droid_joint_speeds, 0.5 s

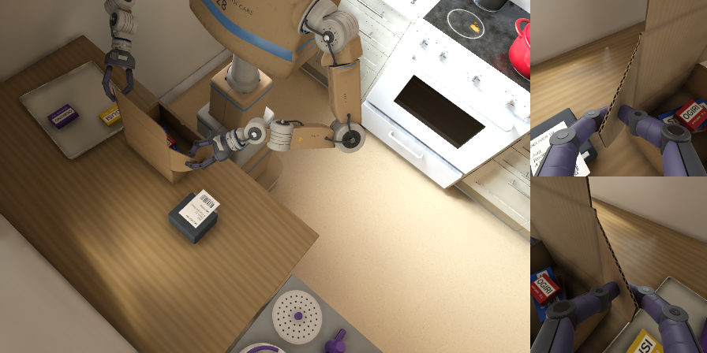R joints 2 37 -21 116 -32 -31 134, 433 -181 200, 68 50 -54, 59 -81 0, 0, tips 0 -6 145, 0 9 146. L joints 16 43 -47 116 -16 -36 139, 435 141 200, 68 -50 -54, -59 -80 0, 0, tips 0 6 145, 0 -9 147. Torso joints 708. Base. Camera 828 541 1286, -42 -16 -89, -63 76 16

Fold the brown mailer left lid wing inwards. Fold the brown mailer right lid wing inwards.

[-0.35, -0.53, -0.23, 0.23, 1.09, -0.53, -0.95, 1.00, 0.000, 0.000, 0.000, 0.000, 0.000, 0.000, -0.28, -0.51, -0.31, 0.12, 1.41, -0.51, -1.13, 1.00, 0.000, 0.000, 0.000, 0.000, 0.000, 0.000, 0.000, 0.000, 0.000, 0.000]
